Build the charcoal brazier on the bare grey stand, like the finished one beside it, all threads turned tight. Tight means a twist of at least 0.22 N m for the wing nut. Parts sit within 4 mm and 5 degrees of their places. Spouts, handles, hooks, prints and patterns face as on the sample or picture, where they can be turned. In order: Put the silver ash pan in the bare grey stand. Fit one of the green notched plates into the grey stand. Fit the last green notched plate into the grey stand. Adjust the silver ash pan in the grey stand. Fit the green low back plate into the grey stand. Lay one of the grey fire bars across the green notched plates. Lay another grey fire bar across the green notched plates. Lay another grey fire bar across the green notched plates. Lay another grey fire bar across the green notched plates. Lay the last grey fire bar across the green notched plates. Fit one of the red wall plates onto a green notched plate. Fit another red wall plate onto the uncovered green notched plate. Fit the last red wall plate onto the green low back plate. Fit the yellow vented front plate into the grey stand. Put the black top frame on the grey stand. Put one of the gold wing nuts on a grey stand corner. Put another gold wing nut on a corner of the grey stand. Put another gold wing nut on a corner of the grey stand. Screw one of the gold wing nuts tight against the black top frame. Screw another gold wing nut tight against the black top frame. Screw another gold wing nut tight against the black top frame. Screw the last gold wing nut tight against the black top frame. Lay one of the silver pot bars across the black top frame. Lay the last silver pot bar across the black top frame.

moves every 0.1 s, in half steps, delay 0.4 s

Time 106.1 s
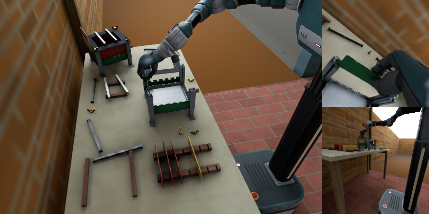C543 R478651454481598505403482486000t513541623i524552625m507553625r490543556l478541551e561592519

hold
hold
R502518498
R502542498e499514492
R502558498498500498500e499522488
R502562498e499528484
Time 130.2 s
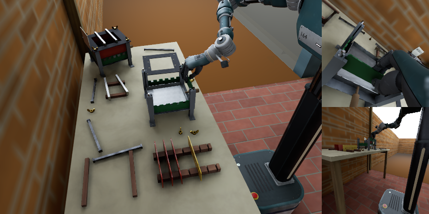C543 R525660461471596506404472492000t510543622i525552625m506554626r490543556l478541551e581597538

R502514498
hold
hold
R502500498500502500500t502520491i498491496m499486492
Rt500499500i500499500m500499500
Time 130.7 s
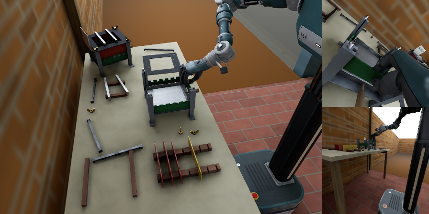C543 R525667461471595507405471492000t510543622i524553625m506555626r490543556l478541551e580600536

Ri500501500m500501500
Rt500499500i499502500m501501500
Rt500499499i499502499m500502499
Rt500498500i500503500
Rt502490501i500509500m500508499r500500503l500499502
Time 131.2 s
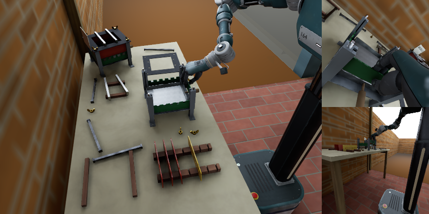C543 R525667461470595507405471493000t510541623i525554626m506556627r490543556l478541551e579600536

Rt504488501i500509500m500508499r500499503l501498505
Rt504491502r500498507l500499504
Rt503496501r500499503
Rr500500502l500500502
Rr500500502
